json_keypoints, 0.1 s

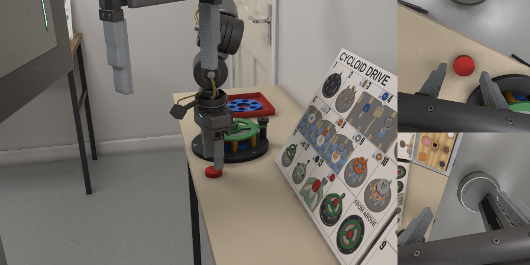R 395 -204 377, 0 0 -100, -66 -76 0, 110. L 391 265 42, 0 1 -100, -44 90 1, 56. Base. Camera 491 -701 511, -12 91 -38, 99 11 -5
{"right": {"points": [395.3, -203.3, 497.3, 437.6, -154.6, 377.1, 352.5, -252.8, 377.6]}, "left": {"points": [390.8, 264.4, 162.5, 374.0, 299.1, 42.7, 407.2, 231.1, 42.2]}, "base": [0.0, 0.0, 0.000]}

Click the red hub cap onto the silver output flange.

{"right": {"points": [394.8, -202.8, 497.6, 437.2, -154.1, 377.3, 352.1, -252.3, 377.8]}, "left": {"points": [390.6, 264.8, 154.3, 374.3, 299.3, 34.4, 407.1, 231.1, 34.2]}}
